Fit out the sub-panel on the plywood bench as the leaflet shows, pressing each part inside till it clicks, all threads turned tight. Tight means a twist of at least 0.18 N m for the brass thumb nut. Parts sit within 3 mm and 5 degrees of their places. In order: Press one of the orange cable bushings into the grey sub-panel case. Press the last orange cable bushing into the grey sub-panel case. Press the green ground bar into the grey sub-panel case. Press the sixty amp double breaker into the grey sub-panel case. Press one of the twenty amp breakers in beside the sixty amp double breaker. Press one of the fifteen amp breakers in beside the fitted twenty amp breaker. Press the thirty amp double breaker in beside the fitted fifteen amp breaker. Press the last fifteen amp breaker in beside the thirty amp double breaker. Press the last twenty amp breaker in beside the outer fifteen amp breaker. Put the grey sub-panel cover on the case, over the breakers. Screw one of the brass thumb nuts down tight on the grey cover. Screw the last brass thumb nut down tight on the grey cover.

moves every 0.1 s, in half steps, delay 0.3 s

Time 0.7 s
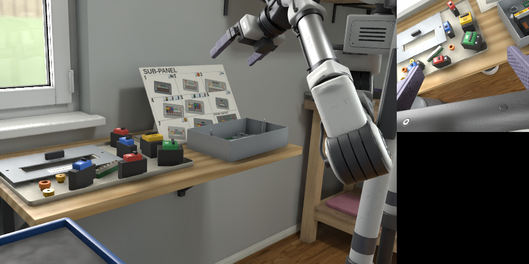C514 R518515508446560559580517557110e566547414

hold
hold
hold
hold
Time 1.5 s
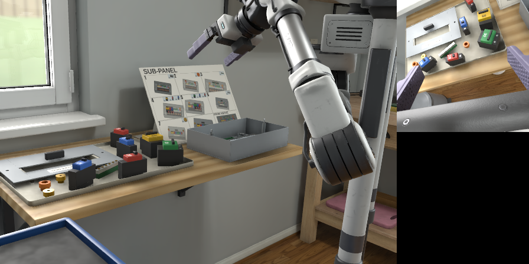C514 R506516505442560555576517563110e561547414

R475528513475492483500
R465540520464488473500
R450552529456484469500
R438562537455480467460
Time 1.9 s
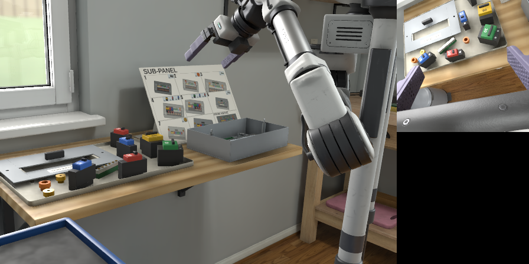C514 R504518506444566549576517563110e559543414

R429566545467480474460
R423566551482482483460
R423570554496484490460
R424574555504486495460
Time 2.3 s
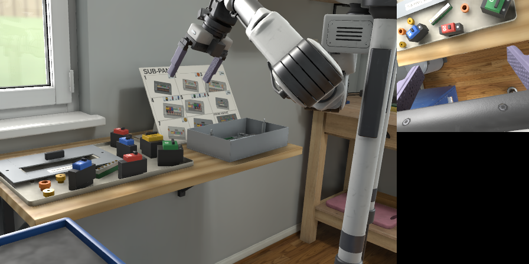C514 R492530513458589519572520567109e544515420

R430582554511490498470
R440590550514492496500
R448598545516492495500
R453602542517494496500
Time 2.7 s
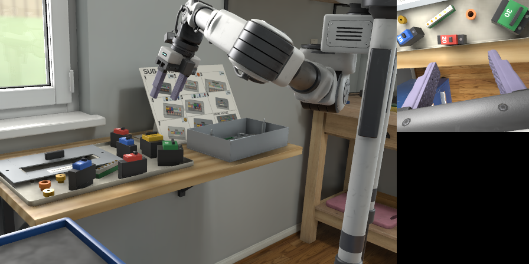C514 R476546525464592512565516574057e527507432

R459598536515496498500
R467588530512496497500
R476564522510496496500
R486540516508498497500
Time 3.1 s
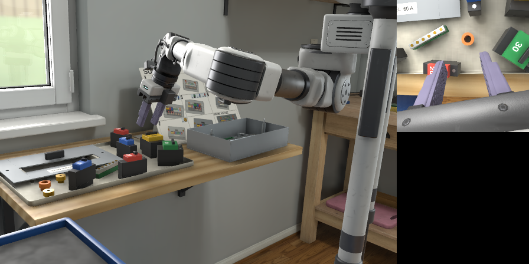C514 R464567534466592519562506578044e517518437

R493518507
hold
hold
R499512503
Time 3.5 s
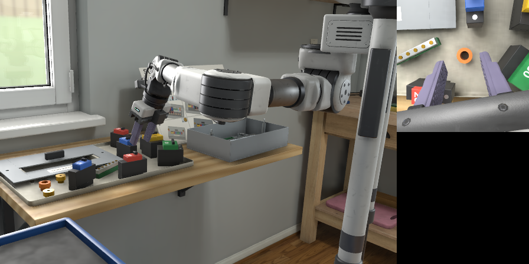C514 R460579538468592524560500580044e513528440

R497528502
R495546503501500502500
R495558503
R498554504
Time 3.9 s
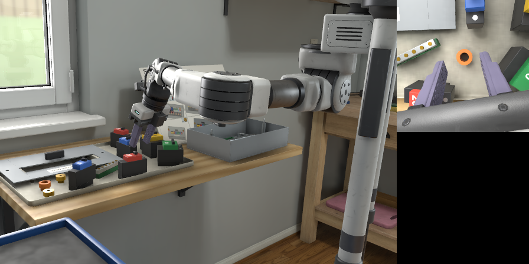C514 R459581538468591524560500580044e512529440

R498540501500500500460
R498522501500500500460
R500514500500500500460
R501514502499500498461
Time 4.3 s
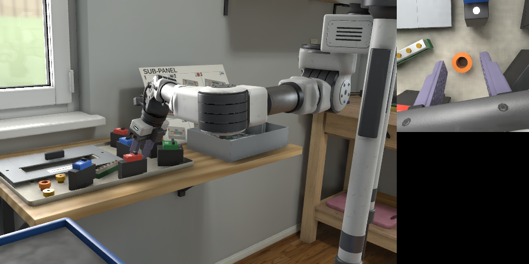C514 R458591539467591525560500580044e512535440

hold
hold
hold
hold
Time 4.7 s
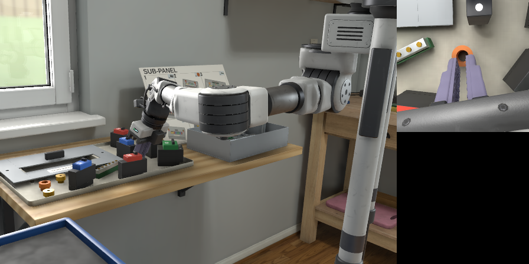C514 R458594538466591524560501580003e512536440

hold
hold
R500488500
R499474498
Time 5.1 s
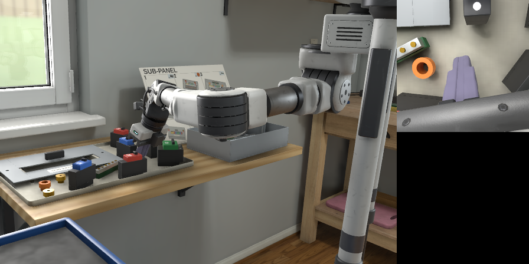C514 R458595539467591524560501580000e512537441

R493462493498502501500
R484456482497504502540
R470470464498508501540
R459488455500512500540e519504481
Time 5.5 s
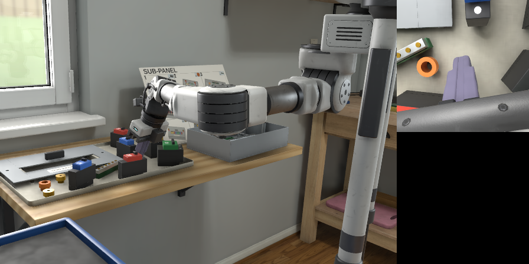C514 R458591538467591524560501580000e512535441

R466500462503510498540e516518485
R480502480505506497540
R492500491503504498529
hold
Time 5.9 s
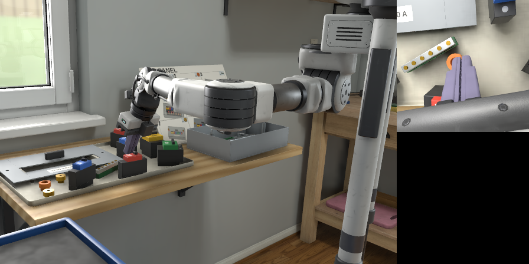C514 R452586532468591525564502576000e515532438

hold
hold
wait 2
R500506500
R500514500
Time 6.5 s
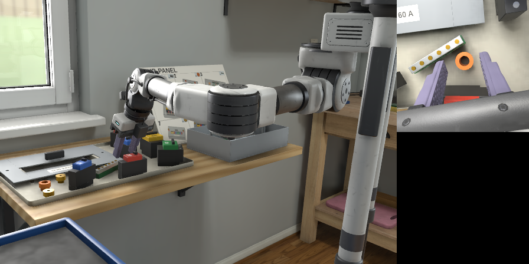C514 R449586529470591528567499574044e516534436

R500526500498500501500
R498534501
R500532500
R500524500500498500460
R500516500500498500460
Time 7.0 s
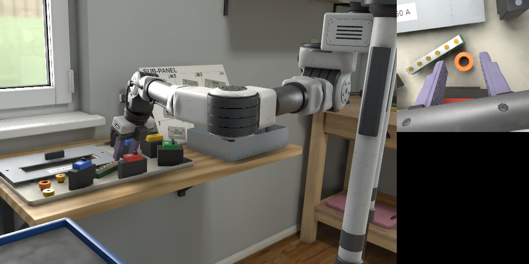C514 R449589529470591528567500574044e516536436

R500508500500500500460
hold
R500500500500500500462
hold
